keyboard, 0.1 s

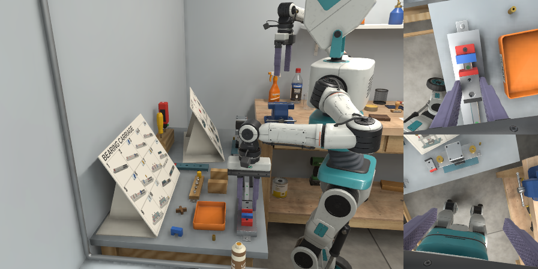R 364 236 1473, 0 100 0, 52 0 85, 128. L 138 578 896, 0 100 0, -99 0 13, 34. Base. Camera 623, -1 34 94, 100 2 0

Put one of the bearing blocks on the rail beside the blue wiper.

L> a1 s5 x10
